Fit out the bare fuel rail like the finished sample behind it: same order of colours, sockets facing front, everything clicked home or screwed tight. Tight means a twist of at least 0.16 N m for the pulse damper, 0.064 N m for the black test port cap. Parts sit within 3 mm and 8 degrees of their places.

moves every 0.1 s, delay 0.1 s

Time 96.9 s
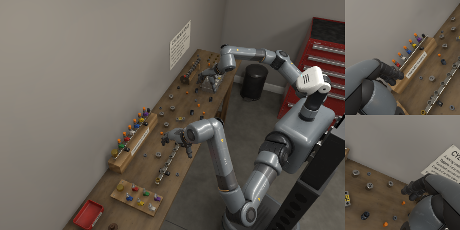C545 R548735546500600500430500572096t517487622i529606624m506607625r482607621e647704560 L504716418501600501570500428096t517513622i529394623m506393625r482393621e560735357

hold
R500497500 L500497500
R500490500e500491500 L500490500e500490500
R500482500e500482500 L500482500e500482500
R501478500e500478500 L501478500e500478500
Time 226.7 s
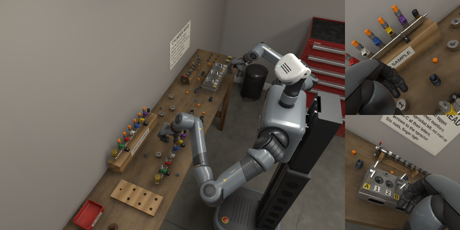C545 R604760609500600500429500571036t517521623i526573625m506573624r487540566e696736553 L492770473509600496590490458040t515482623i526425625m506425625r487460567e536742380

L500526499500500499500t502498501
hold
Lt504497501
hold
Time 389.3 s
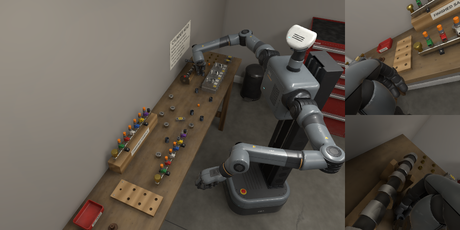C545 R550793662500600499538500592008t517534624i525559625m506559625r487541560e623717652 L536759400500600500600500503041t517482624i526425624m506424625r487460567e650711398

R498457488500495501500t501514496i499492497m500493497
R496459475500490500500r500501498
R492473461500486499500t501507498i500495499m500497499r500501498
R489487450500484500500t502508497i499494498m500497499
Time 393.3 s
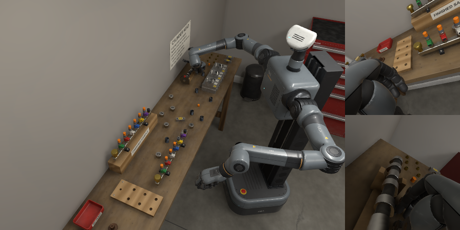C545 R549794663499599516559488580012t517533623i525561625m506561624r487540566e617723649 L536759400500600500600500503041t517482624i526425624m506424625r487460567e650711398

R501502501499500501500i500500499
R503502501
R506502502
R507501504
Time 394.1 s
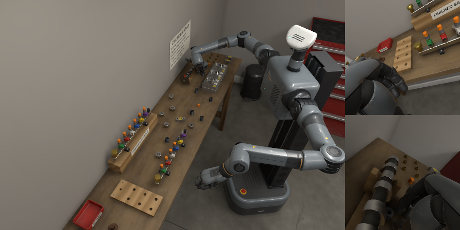C545 R554795666498599516558489580012t517533623i525561625m506561624r487540566e621720651 L536759400500600500600500503041t517482624i526425624m506424625r487460567e650711398

R509499511
R510499510i500499499
R510499510
R510500509
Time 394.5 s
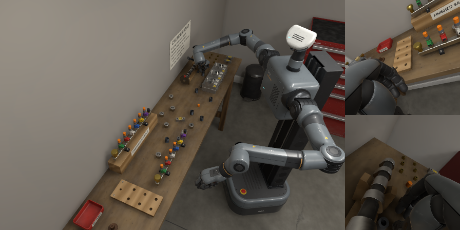C545 R557794670498599516559488580011t517533623i525561625m506561624r487540566e624717652 L536759400500600500600500503041t517482624i526425624m506424625r487460567e650711398

R510500509
R509501509
R507500508
hold
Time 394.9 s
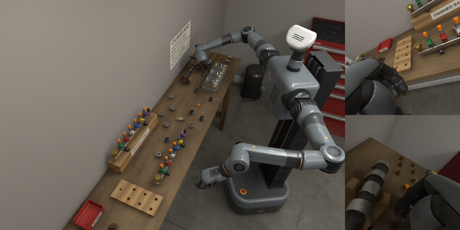C545 R562795674498599516559488580011t517533623i525561624m506561624r487540566e626713653 L536759400500600500600500503041t517482624i526425624m506424625r487460567e650711398

hold
R501500500
hold
Rt500496500i500504500m500503500
R499497500500499500500t500491500i501509500m500509500
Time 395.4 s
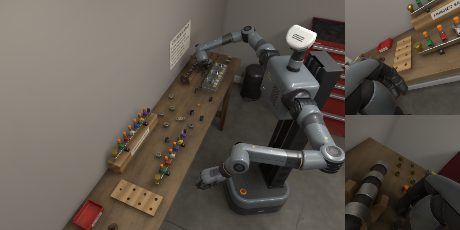C545 R562794675498599516559488580011t517533623i525561624m506561624r487540566e627712653 L536759400500600500600500503041t517482624i526425624m506424625r487460567e650711398

R498494500499498500500t500486500i501514500m500514500
R497493500499498501500t500487500i501513500m500513500
R496493500500498501500
R495495500500498501500
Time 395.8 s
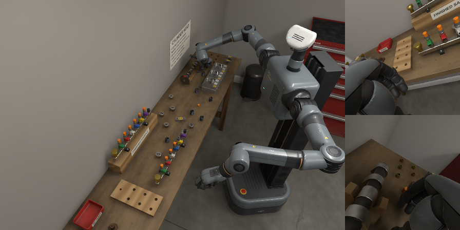C545 R561792675497599515557489581038t517520623i526574624m506574624r487540566e627710653 L536759400500600500600500503041t517482624i526425624m506424625r487460567e650711398

R495496500500498501500
R495498500500498501500
R495499501500498501500
R495500502500498501500
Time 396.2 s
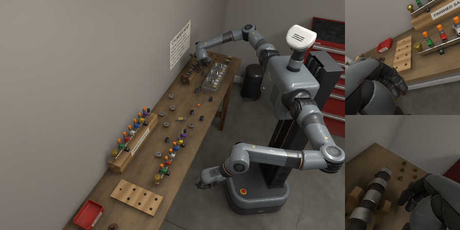C545 R559791675495599515555490583045t517516623i526578624m506578624r487540566e627710653 L536759400500600500600500503041t517482624i526425624m506424625r487460567e650711398

R494499502499498501500
R494499503499498501500
R494499503500498501500
R494499502
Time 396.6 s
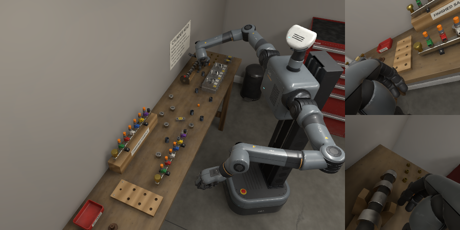C545 R557790676494599514552491585045t517516623i526578624m506578624r487540566e627710653 L536759400500600500600500503041t517482624i526425624m506424625r487460567e650711398

R494499502
R496499502
R498500501
R499500500
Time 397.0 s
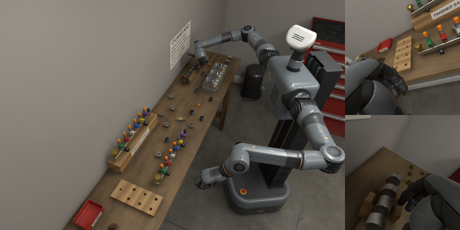C545 R554790677493599514552491585045t517516623i526578624m506578624r487540566e626712652 L536759400500600500600500503041t517482624i526425624m506424625r487460567e650711398

hold
hold
R499501500
R499503499
R499505499500499501500
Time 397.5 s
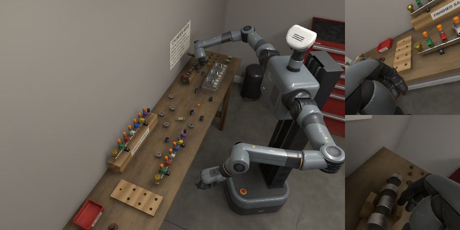C545 R554790677493599514552491585045t517516623i526578624m506578624r487540566e625712652 L536759400500600500600500503041t517482624i526425624m506424625r487460567e650711398

R499505499
R500505500
R500505500
R500506500
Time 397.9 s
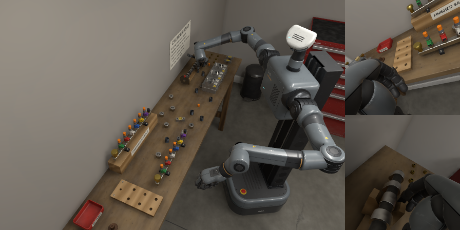C545 R553792677492599514551492586045t517516623i526578624m506578624r487540566e625713652 L536759400500600500600500503041t517482624i526425624m506424625r487460567e650711398

R500500500
hold
hold
hold
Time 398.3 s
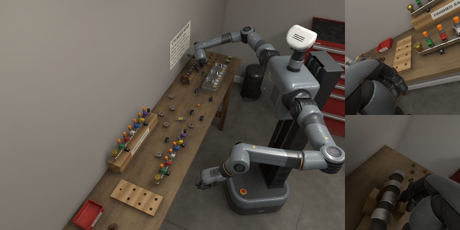C545 R553793677492599514551492586045t517516623i526578624m506578624r487540566e625713652 L536759400500600500600500503041t517482624i526425624m506424625r487460567e650711398

hold
hold
hold
hold
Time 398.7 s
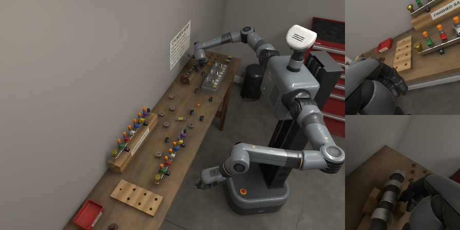C545 R553793677492599514551492586045t517516623i526578624m506578624r487540566e625713652 L536759400500600500600500503041t517482624i526425624m506424625r487460567e650711398

R500501500501501499500
R501502499
R503503499t500499500
R506503499t500498501
R510503500t499498501
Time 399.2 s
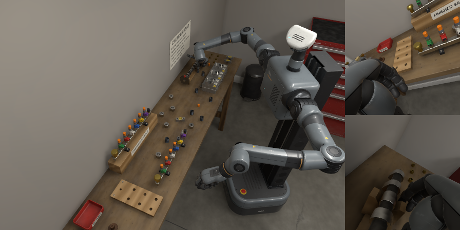C545 R554793676492599515552491585044t518517623i526578624m506578624r487540566e626713652 L536759400500600500600500503041t517482624i526425624m506424625r487460567e650711398

R512503502
R513503505
R513504506t498500500
R513504508
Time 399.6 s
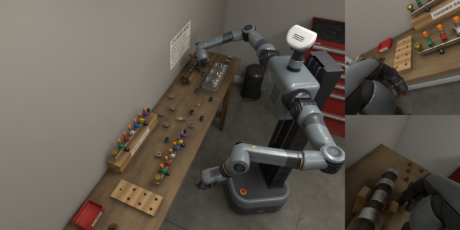C545 R558792677492599515552491585046t518515624i526578624m506578624r487540566e628708653 L536759399500600500600500503041t517482624i526425624m506424625r487460567e650711398

R512503509
R512503510
R512503510t498502499
R511503509
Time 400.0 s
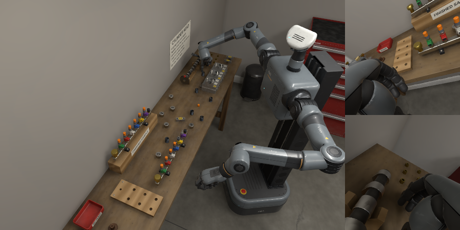C545 R562792680492599515552491585047t517514624i526578624m506578624r487540566e630704653 L536759399500600500600500503041t517482624i526425624m506424625r487460567e650711398

R509503508
R506503506t499502500
hold
hold
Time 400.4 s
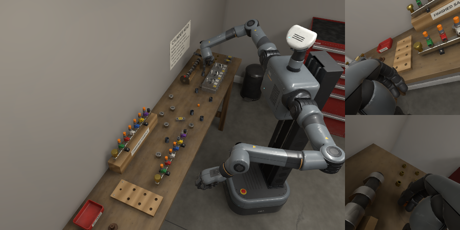C545 R566793682492599515551491585045t516516623i526578624m506578624r487540566e631701652 L536759400500600500600500503041t517482624i526425624m506424625r487460567e650711398

hold
Rt500499500
R501502500t501502500i500499500m500498500
R500497499499497499500m500499500
R499490498498493498500t501508499i500496500m500496499r500500499
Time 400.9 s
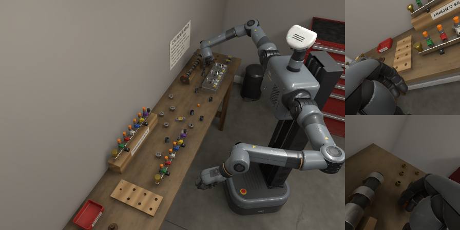C545 R566793682493599514551491586042t517518623i526577624m506577624r487540566e631700652 L536759400500600500600500503041t517482624i526425624m506424625r487460567e650711398

R497488496498489497500t501515498i499493500m500493499r500500497
R497492494497485497500t501518497i499491499m500491498
R496496494496484497500t500493501i500501500m500502501r500500502
R496498495496484496500
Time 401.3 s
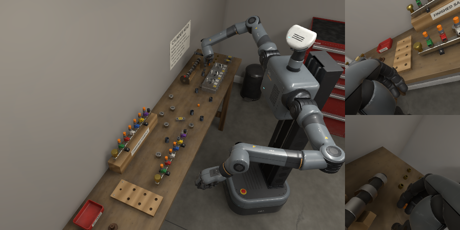C545 R565789680494599510537493593022t517532621i526570624m506570623r487540564e631694651 L536759400500600500600500503041t517482624i526425624m506424625r487460567e650711398

R496500494496484496500
R496501494496484497500
R496503494496485497500
R496506494497488498500
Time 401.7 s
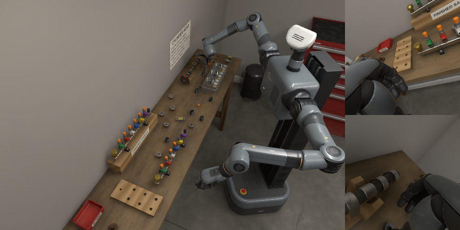C545 R563789678498600503513497599039t517519623i526574624m506575625r487540567e632688649 L536759400500600500600500503041t517482624i526425624m506424625r487460567e650711398

R497505496498493499500
hold
hold
hold
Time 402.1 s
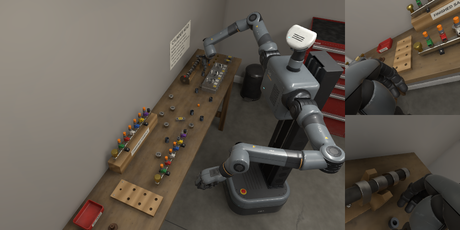C545 R562791676500600500501500600039t517519623i526574624m506575625r487540567e632688649 L536759400500600500600500503041t517482624i526425624m506424625r487460567e650711398

R500507499t500502500i500499500m500498500
R500513499501500500500t500505500i500496500m500495500
R500513499m500495500
R499509500t500504500i500496500m500495500
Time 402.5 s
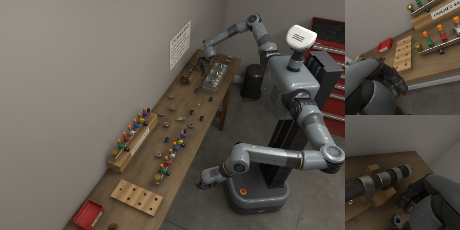C545 R562795676500600500501500600032t517523623i526571624m506571625r487540567e632692650 L536759400500600500600500503041t517482624i526425624m506424625r487460567e650711398

Rt500503500i500496500m500495500
R500501499t500503500m500495500
Rt500504500i500496500m500495500
Ri500496500m500495500
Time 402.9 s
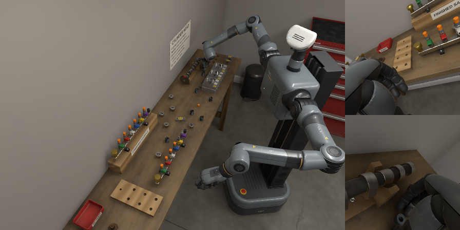C545 R562796675500600501502499600024t517526623i525567624m506565625r487540567e632694651 L536759400500600500600500503041t517482624i526425624m506424625r487460567e650711398

Rt500504500m500495500
Rt500504500i500496500m500495500
Rt500505500i500496500m500495500
Rt500505500i500496500m500495500
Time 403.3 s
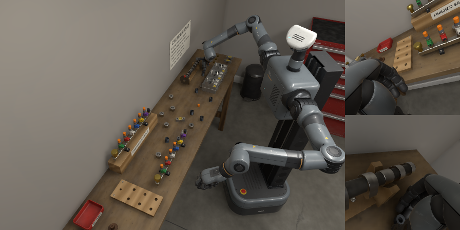C545 R561795675500600500501500600015t517528624i525562624m506558625r487540567e632694651 L536759400500600500600500503041t517482624i526425624m506424625r487460567e650711398

Rt500506500i500496501m500494500
Rt500501499i500496500m500500499
Rt500501499i499495500
Ri499494499
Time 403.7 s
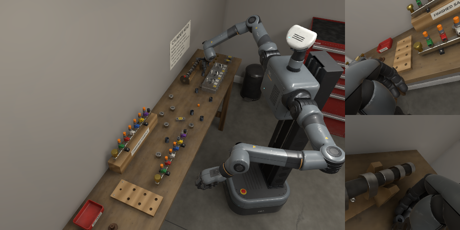C545 R561795675500600501501499600012t517529624i524558625m506557625r487540567e632694651 L536759400500600500600500503041t517482624i526425624m506424625r487460567e650711398

Rt500506499i500498499m500497499
Rt501514497i500496498m500493498r500500498
R501501500t502521494i499493497m500491497r500500497
R501500501t503522493i499491496m500491496r500500497
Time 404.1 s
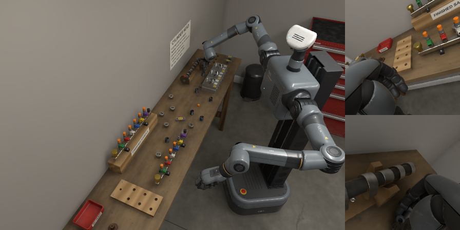C545 R562796675500600501502499600009t517531624i524557625m506556625r487540565e632693651 L536759400500600500600500503041t517482624i526425624m506424625r487460567e650711398

R500499501i499490496m500490495r500500497
Rr500500497
Rt502519494r500500497
Rr500500497
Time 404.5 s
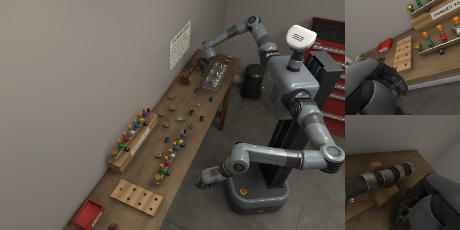C545 R562795676500600501502499600008t517532623i524557624m506556625r487540561e632693650 L536759400500600500600500503041t517482624i526425624m506424625r487460567e650711398

hold
R500498500r500501497
R500487500
R500474498
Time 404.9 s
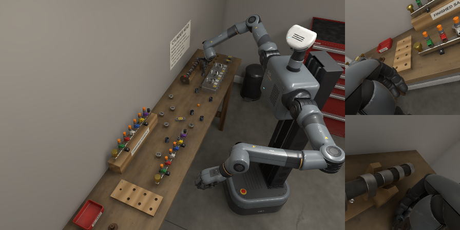C545 R562795676500600500502500600008t517532623i524557624m506556625r487541558e632693650 L536759400500600500600500503041t517482624i526425624m506424625r487460567e650711398

R497465487500497500500t501519494r500501499
R494465473500493500500
R490476460500490500500
R487489452499489500500
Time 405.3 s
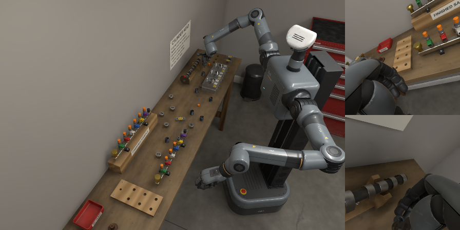C545 R559781668500600501495499600008t517532624i524557624m506556625r487542557e632680645 L536759400500600500600500503041t517482624i526425624m506424625r487460567e650711398

R486496449499488500500
R486497449500488500500
R486496448500487499500
R487495448500487500500
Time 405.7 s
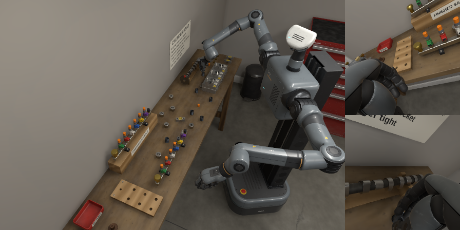C545 R553778646500600501477499597008t517532624i524557624m506556625r487542557e631683647 L536759400500600500600500503041t517482624i526425624m506424625r487460567e650711398

R487495447499487500500
R486496447499488500500
R486496448500488500500
R486496447500487500500
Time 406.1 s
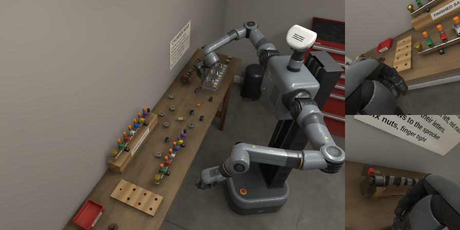C545 R547776623500600500459500591008t517532624i524557624m506556625r487542557e628704652 L536759400500600500600500503041t517482624i526425624m506424625r487460567e650711398

R486496447500487500500
R486496447500487500500i499491497m500489495r500501499
R487495448500488500500
R488495449500488501500
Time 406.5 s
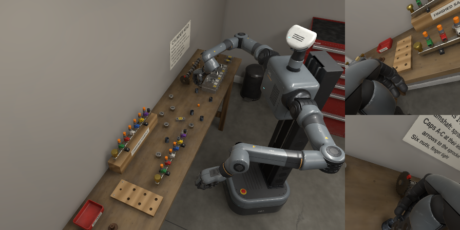C545 R540774598500600501441500581008t517532624i524557625m506556625r486543556e611725646 L536759400500600500600500503041t517482624i526425624m506424625r487460567e650711398

R487496449500487501500e464505478
R487496449500487500500e463496477
R487495449500488500500e464494475
R488495449499488500500e466493471
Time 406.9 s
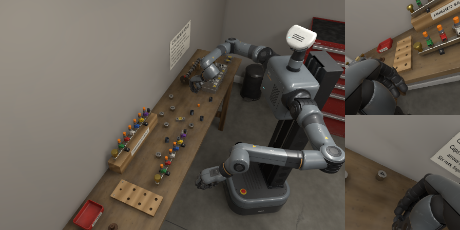C545 R534773578500600501429499570008t517532624i524557625m506556625r486543556e598726639 L536759400500600500600500503041t517482624i526425624m506424625r487460567e650711398

R487495449499488500500e468494469
R487495449499488500500e471497468
R487495449500488500500e473494468
R487495448500487501500e475493465
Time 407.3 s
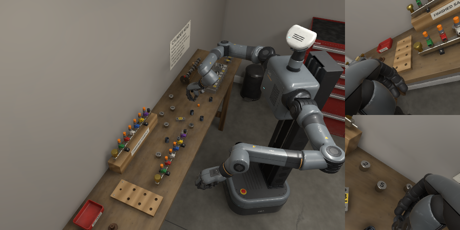C545 R527770553500600501416500554008t517532624i524557625m506556625r486543556e581723622 L536759400500600500600500503041t517482624i526425624m506424625r487460567e650711398

R488495448500488501500
R488495449499488500500
R487495449499487500500
R487495450499487501500t501519494m500488494
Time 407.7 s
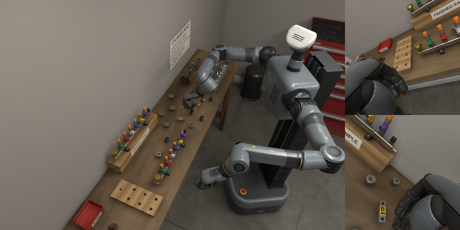C545 R522769534501600501408500540008t517532624i524557625m506556625r486543556e573722610 L536759400500600500600500503041t517482624i526425624m506424625r487460567e650711398

R487495449500488501500
R487495448500488501500e491500459
R487495448499488500500e494501459
R487497451499488500500
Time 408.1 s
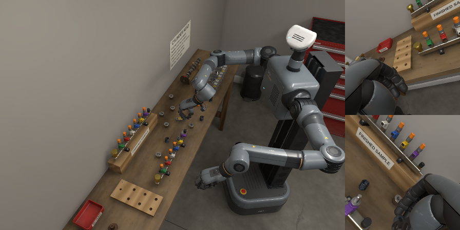C545 R516767511500600501402500522008t517531624i524557625m506556625r486543556e568721593 L536759400500600500600500503041t517482624i526425624m506424625r487460567e650711398

R488500458499490501500
R492505469499493501500
R496505484
R498502496
